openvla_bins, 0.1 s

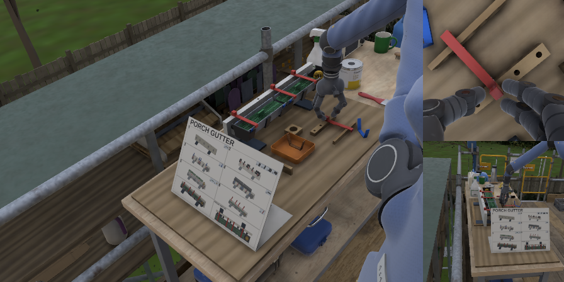R 496 -116 1661, 12 78 61, -99 10 7, 22, tips 0 -23 176, 15 22 178, -15 21 178. Base. Camera 1050, -13 -78 -61

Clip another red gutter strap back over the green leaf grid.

128 129 129 128 128 128 25 128 130 128 128 126 128 128 126 128 128 128 128
